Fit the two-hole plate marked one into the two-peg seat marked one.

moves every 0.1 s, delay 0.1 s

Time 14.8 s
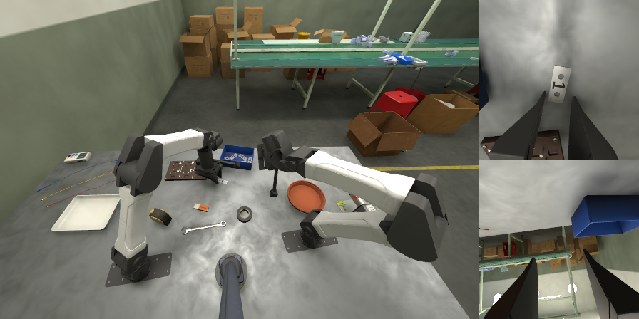C547 R533629366493560580400499492061 L477659363501600494474494404035

L499517501
hold
hold
L498515500498498500466
hold
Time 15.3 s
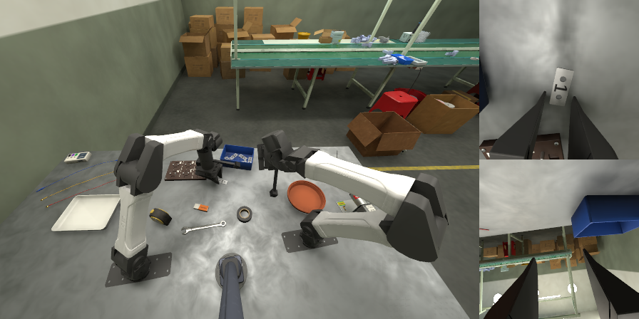C547 R533629366493560580400499492061 L477660364503600494474495403034

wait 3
L498515499498498501500
hold
hold
L498495501500500500500
L498476502502501499500
L496465503
L492457502502500499500
L480456502502498500500
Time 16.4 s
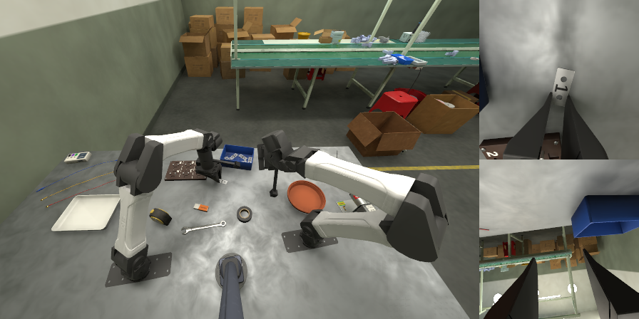C547 R533629366493560580400499492061 L477658364503600493474494403019

L463461501502495502500
L443470504502491502500
L427479509503487502500
L414489509502485502500
L407495508501483502500
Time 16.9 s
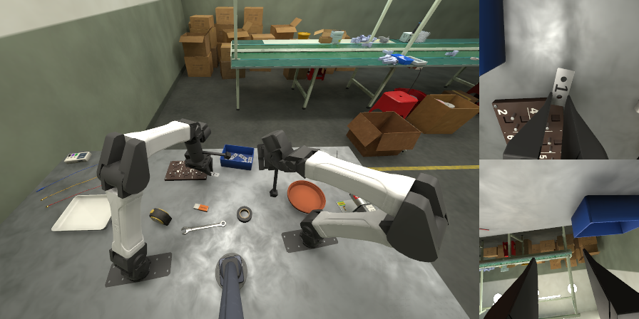C547 R533629366493560580400499492061 L465648367504600496483497402019

L411496508501484502500
L421495508502487502500
L437490508503490502500
L453486506503494501500
L469485504503497501500
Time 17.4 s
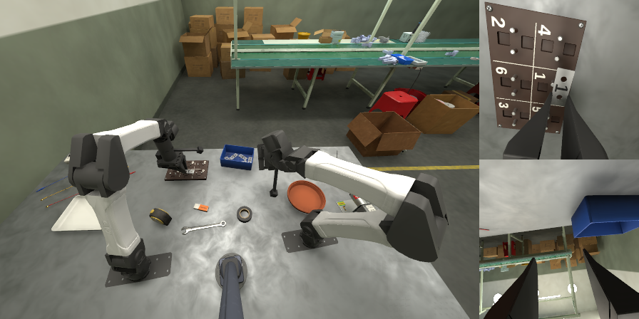C547 R533629366493560580400499492061 L437648370502600495503495400019

hold
hold
hold
L504501502501500499500
L510513502500499498500
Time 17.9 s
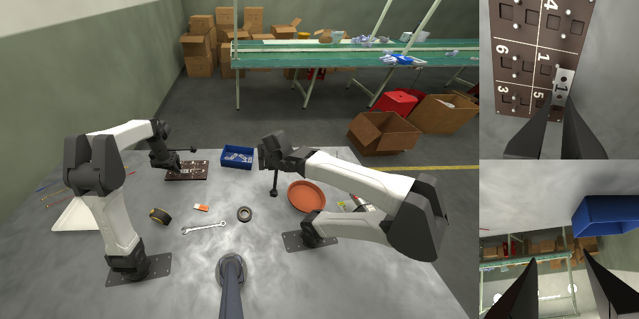C547 R533629366493560580400499492061 L432648369502600494506494400019

L512519504500498497500
L512523505501498497500
L511524503
L510522503500498497500
hold
hold
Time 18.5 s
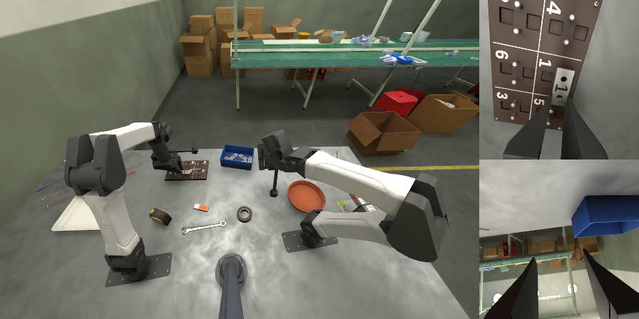C547 R533629366493560580400499492061 L434652370504600496506496400019

hold
hold
hold
hold
L499511497497498499500
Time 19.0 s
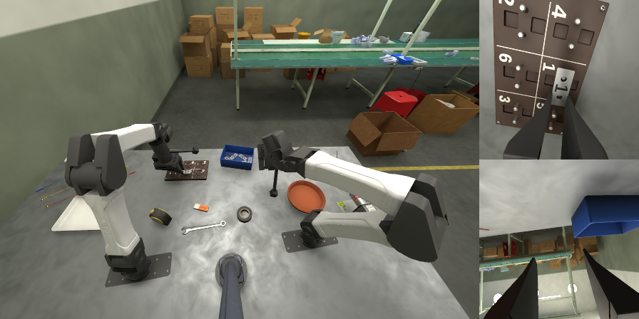C547 R533629366493560580400499492061 L434653372505600498507498400019

L494513497
L493515497496497499500
L494515498
L496513501
L497510505498498499500
hold
L499509505
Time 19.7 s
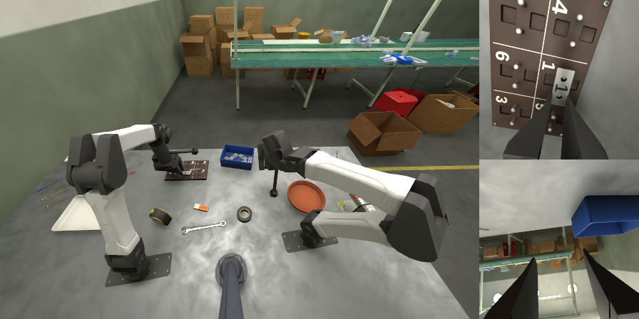C547 R533629366493560580400499492061 L433654372505600497509496400019

L499511506
L499512506498499500500
L499514506
L498516504497499500500
L498518497496499501500
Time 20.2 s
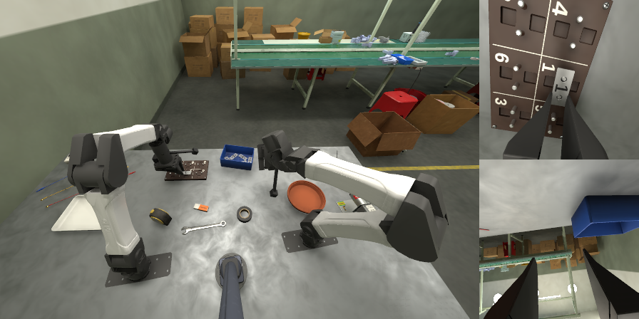C547 R533629366493560580400499492061 L433655372506600495509495401019

L498517491495499501500
L498517490494499501500
L498517490
hold
L498517490
L498517490494499501510
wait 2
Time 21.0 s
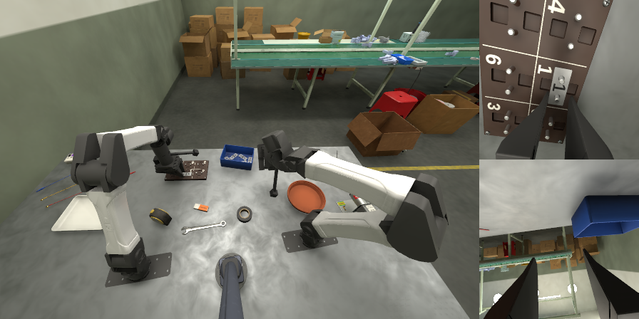C547 R533629366494560580400499492061 L433657371506600492509492401029

L497517493496499501500
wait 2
L498501494498500500500
L498485494501501499500
L498474492503502498500
L498464490507502498500
L497453486516501498500
L496446482524501497500
L495446475530500496500
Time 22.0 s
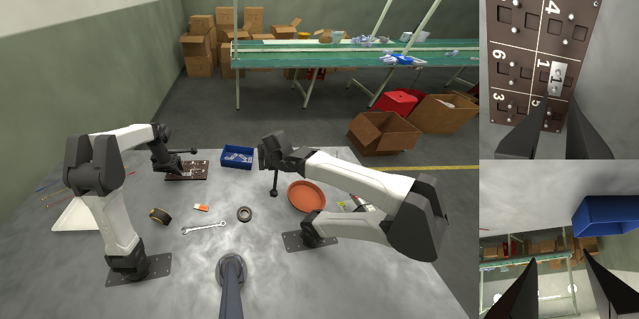C547 R533629366494560580400499492061 L433650369506600498508497400029

L495451473533500495500
L495460478531500495500
L497469485526501496500
L500480495519502497500
hold
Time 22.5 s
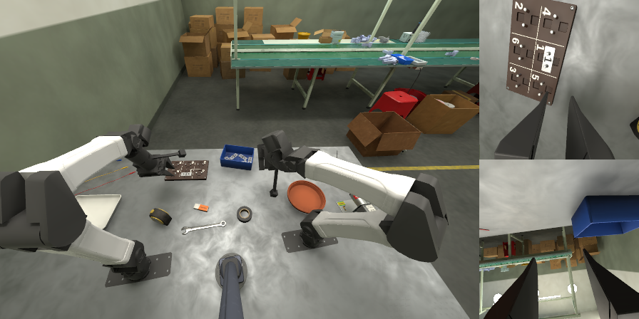C547 R533629366494560580400499492061 L431636358510596527510526404029

L501495504
L500498503505501499500
hold
hold
hold
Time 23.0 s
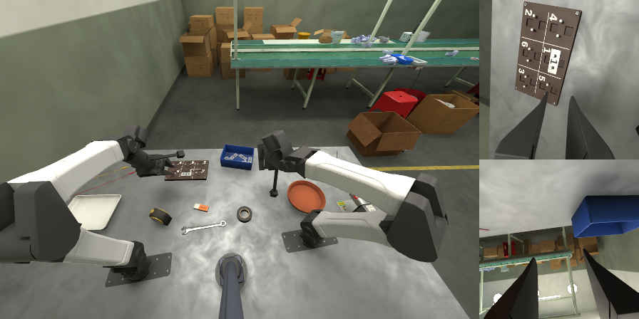C547 R533629366494560580400499492061 L431634359511594533509532406029

hold
hold
hold
hold
hold
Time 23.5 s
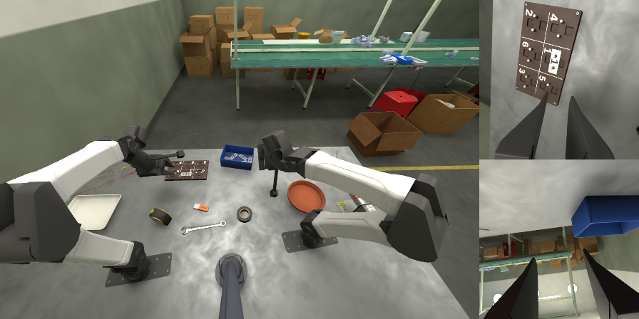C547 R533629366494560580400499492061 L431634359511594533509532406029

hold
hold
hold
hold
hold
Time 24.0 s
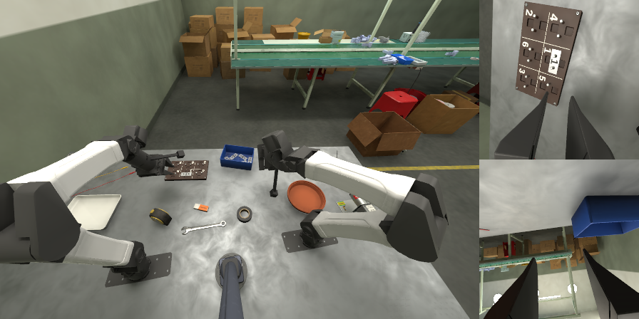C547 R533629366494560580400499492061 L431634359511594533509532406029

done
